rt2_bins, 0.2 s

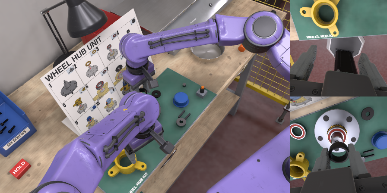R 549 40 146, 0 -1 -100, 13 -99 1, 38. L 361 156 158, 0 0 -100, 0 -100 0, 84. Base. Camera 40 319 888, 52 -30 -80, -57 -82 -7

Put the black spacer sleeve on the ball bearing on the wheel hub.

0 128 128 128 128 128 128 179 128 128 128 128 128 128 26 128 128 128
